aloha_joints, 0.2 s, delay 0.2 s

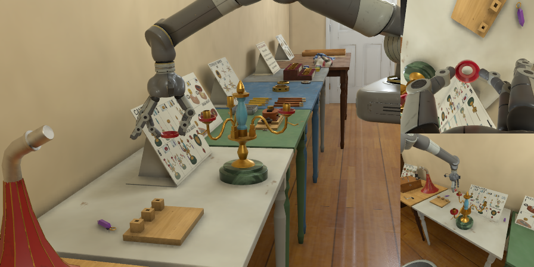R joints -46 58 -39 69 14 77 -60, 682 291 1029, 0 0 -100, 71 70 0, 50, tips 0 -38 176, 30 108 170, 0 36 178, -30 94 176. Torso joints 875. Base. Camera -277 1436 1374, 58 -78 -24, -81 -58 -5
[-0.804, 1.006, -0.676, 1.202, 0.242, 1.342, -1.048, 0.33, 0.000, -0.038, 0.176, 0.030, 0.108, 0.170, 0.000, 0.036, 0.178, -0.030, 0.094, 0.176, 0.875, 0.000, 0.000, 0.000]

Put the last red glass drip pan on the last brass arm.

[-0.802, 1.014, -0.676, 1.201, 0.250, 1.334, -1.048, 0.23, 0.000, -0.027, 0.174, 0.030, 0.108, 0.170, 0.000, 0.020, 0.175, -0.030, 0.095, 0.176, 0.919, 0.000, 0.000, 0.000]
